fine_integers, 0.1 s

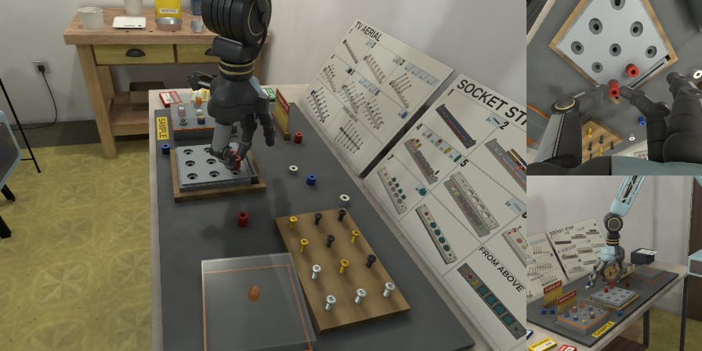R 509 327 91, 2 4 -100, 64 77 5, 14, tips 0 -20 176, 30 95 176, 0 17 178, -30 94 176. Camera 434 -233 483, 19 77 -61, 98 -18 7
50885,32740,9136,10690,29438,745,1423,0,-2006,17587,3034,9514,17613,0,1748,17777,-3034,9416,17630

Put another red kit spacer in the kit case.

50892,32759,8618,10693,29438,745,0,0,-1442,17396,3034,9526,17604,0,934,17457,-3034,9397,17637
